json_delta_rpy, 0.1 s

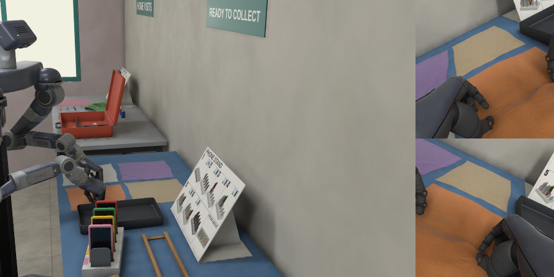R 385 2 13, -12 24 -96, 88 47 1, 0, tips 16 36 122, 17 51 122, 7 43 68, -10 40 61, -21 40 54. L 314 138 14, 14 -24 -96, -88 -47 -1, 5, tips 15 -32 123, 16 -61 125, 6 -44 73, -10 -40 65, -21 -39 59. Base. Camera 1176 -1644 820, -19 94 -28, 98 21 4

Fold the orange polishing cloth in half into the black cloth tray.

{"right": {"grip": 0.01, "ring": {"ring_x": 0.1, "ring_y": 0.5, "ring_z": -1.1}, "little": {"little_x": -0.3, "little_y": 0.5, "little_z": -0.9}}, "left": {"grip": 0.14, "thumb": {"thumb_x": 0.7, "thumb_y": 1.7, "thumb_z": 0.8}}}
